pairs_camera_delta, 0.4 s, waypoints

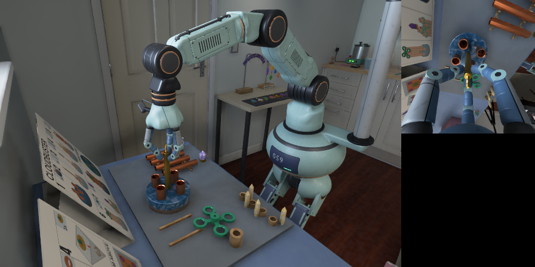R -94 57 674, -2 90 43, 94 -13 33, 16, tips 0 -17 146, 13 7 147, -14 8 147. Base. Camera 509, 1 -90 -43

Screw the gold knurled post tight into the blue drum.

position x=+0 y=+0 z=+0 rotation rx=+0.1 ry=-0.8 rz=-0.3 grip=-16 thumb thumb_x=+0 thumb_y=+6 thumb_z=-2 index index_x=-8 index_y=-5 index_z=-4 middle middle_x=+8 middle_y=-5 middle_z=-3
